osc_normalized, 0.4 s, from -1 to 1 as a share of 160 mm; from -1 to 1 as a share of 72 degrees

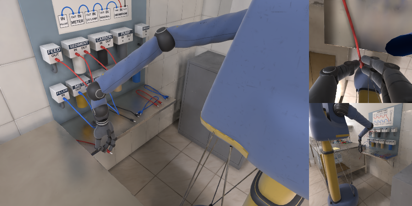R 608 300 774, -3 0 -100, 16 -99 0, 3, tips 0 -13 176, 15 11 178, -15 14 178. Base. Camera -124 678 1644, 58 -58 -57, -69 -73 4

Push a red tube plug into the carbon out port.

[-0.004, 0.002, -0.022, 0.000, 0.012, -0.001, 0.64, 0.000, -0.093, 0.009, 0.000, 0.091, 0.009, 0.000, 0.075, 0.003, 0.000, 0.000, 0.000]
